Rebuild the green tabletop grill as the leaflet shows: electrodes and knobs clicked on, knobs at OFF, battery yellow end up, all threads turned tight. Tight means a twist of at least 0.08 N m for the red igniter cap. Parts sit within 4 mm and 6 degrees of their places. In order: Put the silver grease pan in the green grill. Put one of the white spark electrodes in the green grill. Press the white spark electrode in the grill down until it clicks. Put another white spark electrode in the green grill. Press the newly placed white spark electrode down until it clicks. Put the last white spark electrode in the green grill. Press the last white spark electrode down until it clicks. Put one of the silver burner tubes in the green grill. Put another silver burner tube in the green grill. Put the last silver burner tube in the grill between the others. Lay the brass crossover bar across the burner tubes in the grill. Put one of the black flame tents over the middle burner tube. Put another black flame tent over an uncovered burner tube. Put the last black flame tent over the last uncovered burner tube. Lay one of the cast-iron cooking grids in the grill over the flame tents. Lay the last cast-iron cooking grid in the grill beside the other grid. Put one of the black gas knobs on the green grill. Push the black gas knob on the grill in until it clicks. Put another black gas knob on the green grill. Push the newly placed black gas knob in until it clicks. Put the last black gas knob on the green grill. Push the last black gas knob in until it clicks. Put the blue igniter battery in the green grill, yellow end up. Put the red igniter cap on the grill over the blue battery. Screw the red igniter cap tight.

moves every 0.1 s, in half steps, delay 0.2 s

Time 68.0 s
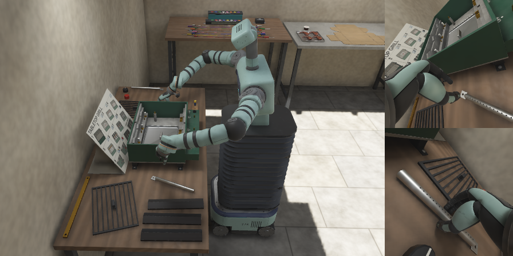C536 R456792705500600500400500497027t513520605i518559605m504559605e530724756 L466762539500600500554500416012t512478604i513443606m506463562e545694512

Rt500505500i500496500m500495500
hold
Rt500505500i500496500m500495500 L502496502
Rt500505500i500496500m500495500
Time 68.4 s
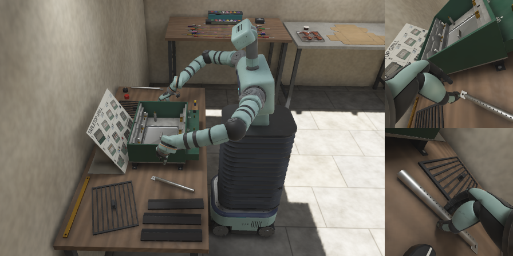C536 R456792705500600500400500497023t513521605i518557605m504557605e530724756 L466762539500600500554500416012t512478604i513443606m506463562e545694512

Rt500505500i500496500m500495500
Rt500505500i500495500m500495500
Rt500501499i500495500m500500499
Rt500505499i500499500m500498499
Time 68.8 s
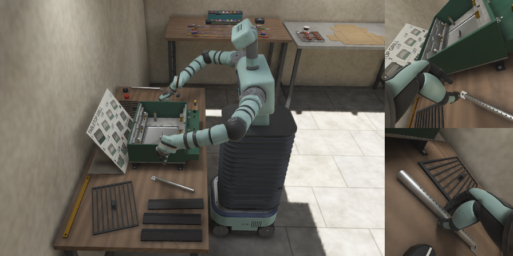C536 R456791705500600500400500497015t513524605i518553605m504552606e530724756 L466762539500600500554500416012t512478604i513443606m506463562e545694512

Rt501511497i499496498m500497498
Rt501516495i499494497m500495498
R502484500t501517495i499492497m500495498
R502464500t501515495
R501440496500496500500m500494498
